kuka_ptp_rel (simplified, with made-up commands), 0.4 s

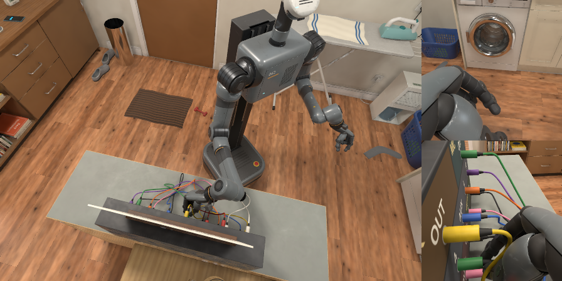R joints 3 12 24 99 -33 -106 137, 367 -597 106, 32 -45 -83, -91 -38 -15, 0, tips 14 41 122, 24 56 126, 6 45 63, -14 43 57. L joints -12 25 -26 126 -19 -81 115, 481 240 88, 48 -30 -82, -35 -93 14, 12, tips 17 -27 123, 25 -66 125, 6 -44 75, -13 -40 67. Torso joints 717. Base. Camera 594 -684 1076, -43 31 -85, 52 85 5

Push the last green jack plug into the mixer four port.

R: PTP_REL {A1 -0.36, A2 -0.26, A3 0.01, A4 0.75, A5 -0.13, A6 -0.18, A7 -0.18}
R: GRIP(10.8)
R: SET_thumb({thumb_x -1.7, thumb_y -31.8, thumb_z 7.8})
R: SET_index({index_x 3.3, index_y 32.7, index_z 9.1})
R: SET_middle({middle_x 0.0, middle_y -1.2, middle_z 9.6})
R: SET_ring({ring_x -0.1, ring_y -2.3, ring_z 9.5})
L: PTP_REL {A1 -0.22, A2 0.00, A3 -0.07, A4 0.11, A5 -0.17, A6 0.13, A7 0.09}
SET_base({forward 0.1, left 0.0, turn_left 0.06})
